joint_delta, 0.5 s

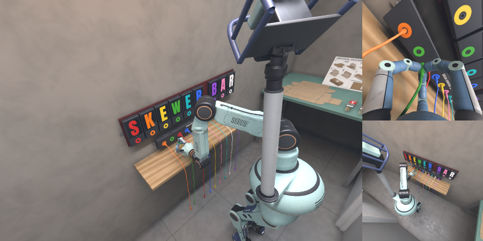R joints -38 58 118 42 -92 57, 507 233 879, 100 -6 -6, -2 -86 51, 6, tips 0 -12 132, 9 5 132, -10 5 131. Torso joints 271. Base. Camera -244 711 1661, 68 -47 -56, -62 -78 -10

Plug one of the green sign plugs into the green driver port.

R536517454444528491509t499521482i477485475m525484471
